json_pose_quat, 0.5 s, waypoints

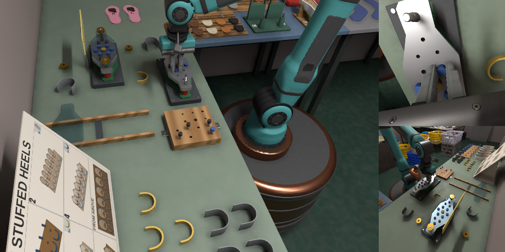R 466 -37 841, 0 0 -100, 100 6 0, 14. Camera 650 865 1512, -19 -67 -72, -98 20 7
{"arm": {"position": [0.466, -0.037, 0.841], "rotation": [0.001, -0.685, -0.729, 0.001], "gripper": 0.014}}

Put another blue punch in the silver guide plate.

{"arm": {"rotation": [0.000, -0.685, -0.729, 0.001], "gripper": 0.029}}
